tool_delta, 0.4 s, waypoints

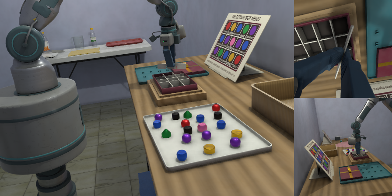R 79 281 1176, 1 100 4, 35 -4 93, 1. Base. Camera 376, -4 33 94, 99 11 0

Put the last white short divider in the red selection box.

R453386496500501453499 B500500500
